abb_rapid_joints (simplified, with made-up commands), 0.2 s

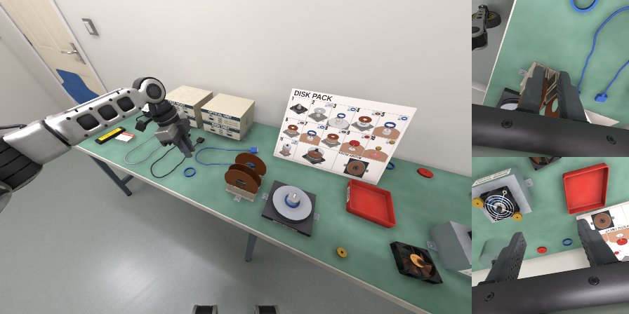R joints 79 126 -65 125 -84 84 -149, 235 -513 305, 26 -14 -95, 48 88 1, 64. L joints 72 38 -70 83 89 -87 -56, 503 155 170, -5 -29 -96, 99 -15 0, 18. Torso joints 461. Base. Head 0 46. Camera 121 0 534, 70 0 -72, 0 -100 0
T_ROB_R: MoveAbsJ [78.9,125.6,-64.6,125.0,-83.7,84.4,-149.4], v10, fine, tool0;
T_ROB_R: g_MoveTo 63.6;
T_ROB_L: MoveAbsJ [71.8,38.3,-70.3,83.3,89.2,-86.9,-56.4], v10, fine, tool0;
T_ROB_L: g_MoveTo 18.4;
Set_torso [461.1];
Set_base [0.0,0.0,0.0];
Set_head [0.0,45.7];

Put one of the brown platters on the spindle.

T_ROB_R: MoveAbsJ [79.0,126.0,-64.8,125.0,-83.7,84.3,-149.7], v10, fine, tool0;
T_ROB_L: MoveAbsJ [71.9,38.5,-70.2,83.9,89.2,-87.0,-56.0], v20, fine, tool0;
Set_base [-7.1,0.0,-1.8];
